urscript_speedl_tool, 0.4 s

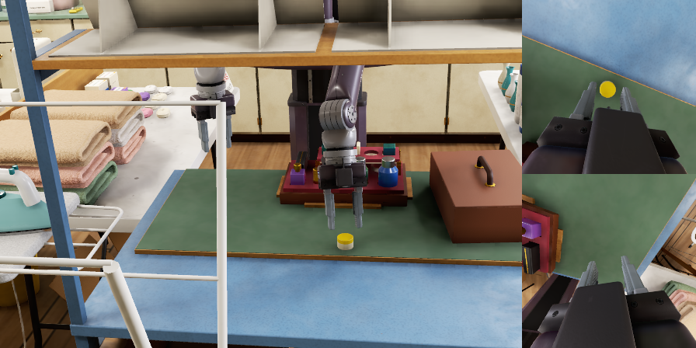R -141 591 1531, 0 100 0, -93 0 -37, 45. L 136 681 1268, 2 93 -37, -100 0 -5, 46. Base. Camera 750, -2 40 91, 100 6 0

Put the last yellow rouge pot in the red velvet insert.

speedl(in_tool([0.001, 0.000, 0.000, 0.00, 0.00, 0.00]), a=5) # right
rq_move(132) # right
speedl(in_tool([-0.024, -0.002, 0.061, -0.01, 0.00, 0.01]), a=5) # left
rq_move(131) # left
set_base([0.000, 0.000, 0.000])
